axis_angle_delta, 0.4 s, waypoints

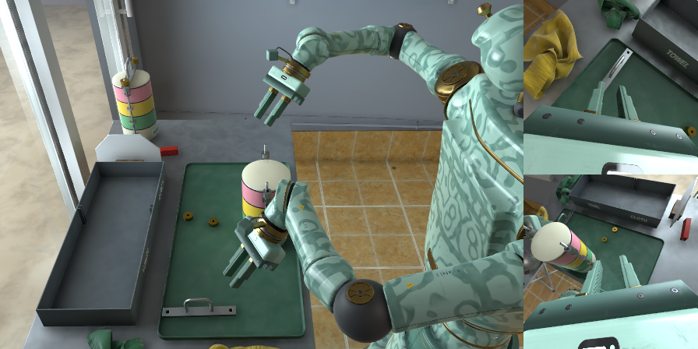R 515 -336 241, 57 41 -71, 59 -81 0, 32. L 588 46 96, 57 28 -77, 43 -90 -1, 24. Base. Camera 545 688 906, -2 -77 -64, -100 2 0

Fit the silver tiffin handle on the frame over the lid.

right position: 0.0 0.0 0.0
left position: 4.9 2.2 -6.9; rotation: -0.01 0.07 1.00 5.3
base: 0.0 0.0 0.0
